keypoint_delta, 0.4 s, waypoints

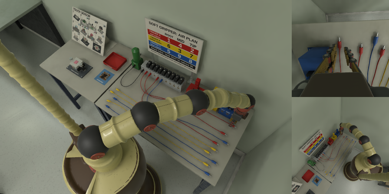R 460 1250 538, -1 100 0, -60 -1 -80, 26. Base. Camera 2135, -7 85 52, 100 9 0

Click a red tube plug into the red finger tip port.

R502525502499500497505501504
